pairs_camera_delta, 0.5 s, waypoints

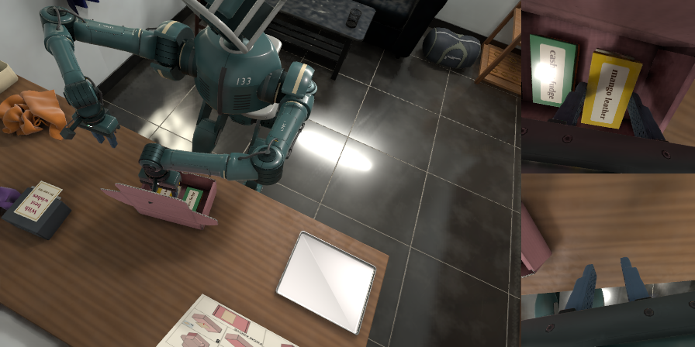R -482 -101 954, -12 48 87, -94 -33 5, 34. L -308 60 983, -12 49 86, -97 -26 1, 55. Base. Camera 974, 11 -48 -87

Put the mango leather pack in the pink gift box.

L: position x=-2 y=+13 z=+23 rotation rx=-0.1 ry=-0.1 rz=+0.1 grip=+10 | base forward=+0 left=+0 turn_left=+0.0
